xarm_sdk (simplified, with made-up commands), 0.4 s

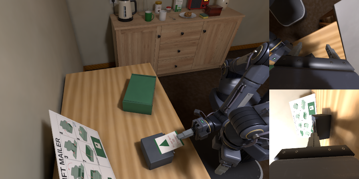R 506 102 91, 98 13 -17, -17 -2 -98, 0. L 432 250 162, 0 0 -100, 50 86 0, 85. Base. Camera 779 453 758, -14 -72 -68, -98 20 -1
right.set_servo_cartesian([506.0, 101.7, 91.1, -99.9, -0.1, -82.6])
right.set_gripper_position(0)
left.set_servo_cartesian([432.2, 250.1, 161.5, -179.9, 0.0, 149.7])
left.set_gripper_position(658)
base.move(0.0, 0.0, 0.0)

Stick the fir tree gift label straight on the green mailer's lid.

right.set_servo_cartesian([463.4, 96.6, 140.9, -100.1, 0.0, -82.7])
left.set_servo_cartesian([432.4, 250.1, 161.3, -179.9, 0.0, 149.7])
